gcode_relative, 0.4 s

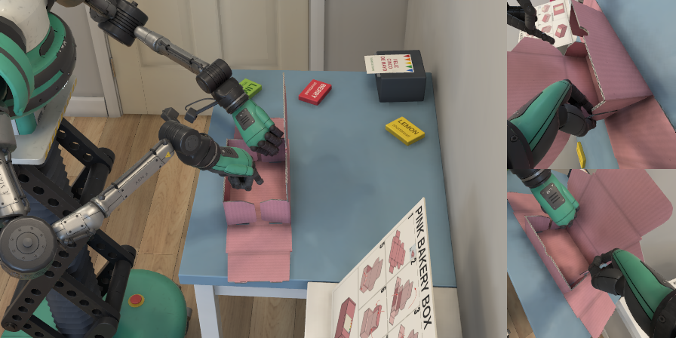R 435 -117 963, -1 1 -100, 85 53 0, 0, tips 31 82 88, 15 106 124, 5 40 63, -10 37 59, -21 38 55. L 505 83 890, 58 22 -78, -31 95 3, 0, tips 5 -33 124, 18 -42 122, 6 -45 62, -10 -43 56, -22 -41 51. Base. Camera 623 -1271 2080, -9 73 -67, 100 8 -5

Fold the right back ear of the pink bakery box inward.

T1 G91 G1 X0.0 Y0.0 Z0.0 A0.0 B0.0 C0.0 S0.1
T2 G91 G1 X3.8 Y-2.3 Z1.1 A-0.6 B4.9 C-0.4 S0.1
